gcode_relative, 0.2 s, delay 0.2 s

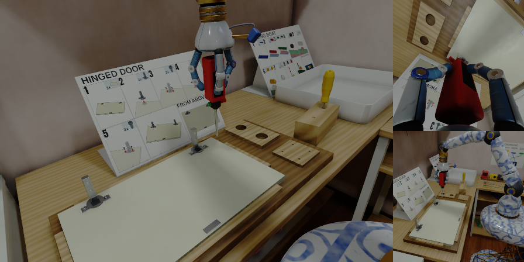R 547 -140 230, 1 -1 -100, 3 100 -1, 40, tips 0 -22 145, 19 15 146, -32 20 146. Base. Camera 136 256 416, 69 -54 -48, -65 -76 -9

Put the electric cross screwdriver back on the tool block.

G91 G1 X-13.8 Y-31.6 Z1.5 A0.1 B0.0 C-8.4 S25.2
